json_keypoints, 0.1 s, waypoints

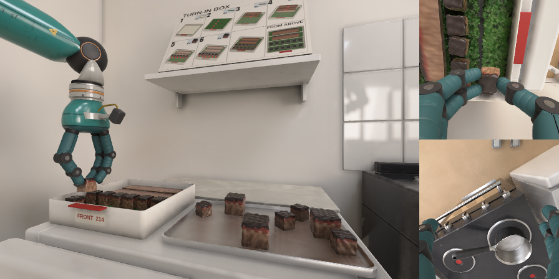R 389 -204 1169, 0 0 -100, 0 100 0, 126, tips 0 -75 146, 12 74 147, -12 74 147. L 271 522 936, 0 0 -100, -89 -45 0, 17, tips 0 17 145, 12 -18 146, -12 -17 146. Base. Head 46 0. Camera 162 65 1008, 70 72 0, 72 -70 0
{"right": {"points": [388.9, -204.8, 1288.6, 389.0, -277.4, 1168.4, 389.4, -131.3, 1168.8], "thumb": [0.0, -74.9, 145.6], "index": [11.5, 73.6, 146.7], "middle": [-11.5, 73.6, 146.7]}, "left": {"points": [271.4, 522.3, 1055.5, 254.3, 513.9, 935.5, 287.8, 530.7, 935.5], "thumb": [0.0, 17.2, 144.8], "index": [11.5, -18.1, 146.5], "middle": [-11.5, -16.7, 146.3]}, "base": [0.0, 0.0, 0.000], "head": [0.801, 0.000]}

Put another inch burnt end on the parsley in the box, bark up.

{"right": {"points": [389.3, -205.1, 1289.2, 389.1, -278.0, 1169.1, 389.5, -131.9, 1169.3]}, "left": {"points": [270.3, 521.4, 1023.6, 259.4, 516.2, 903.6, 280.2, 526.4, 903.5], "thumb": [0.0, 14.9, 144.0], "index": [11.5, -16.8, 145.5], "middle": [-11.5, -15.2, 145.9]}, "base": [0.3, 0.0, 0.000], "head": [0.801, 0.002]}
